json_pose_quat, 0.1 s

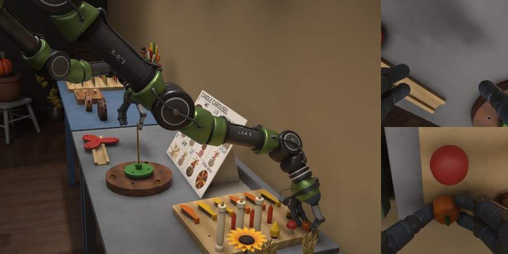R 589 -632 47, 23 -7 -97, 30 95 1, 22, tips 0 -19 145, 12 20 147, -12 19 146. L 665 190 129, -13 -3 -99, 5 -100 3, 75, tips 0 47 145, 12 -46 147, -12 -45 147. Base. Camera -458 -1070 685, 72 61 -32, 65 -76 3
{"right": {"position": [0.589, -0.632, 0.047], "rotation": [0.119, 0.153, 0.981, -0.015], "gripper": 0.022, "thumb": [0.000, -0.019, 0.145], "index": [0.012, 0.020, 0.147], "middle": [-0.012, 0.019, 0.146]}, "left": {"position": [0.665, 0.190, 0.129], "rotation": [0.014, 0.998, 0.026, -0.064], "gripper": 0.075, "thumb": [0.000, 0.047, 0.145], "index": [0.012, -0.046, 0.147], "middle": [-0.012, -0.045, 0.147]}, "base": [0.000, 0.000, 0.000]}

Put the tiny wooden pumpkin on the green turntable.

{"right": {"position": [0.589, -0.632, 0.052], "gripper": 0.007, "thumb": [0.000, -0.016, 0.144], "index": [0.012, 0.016, 0.146], "middle": [-0.012, 0.017, 0.146]}, "left": {"gripper": 0.076}}
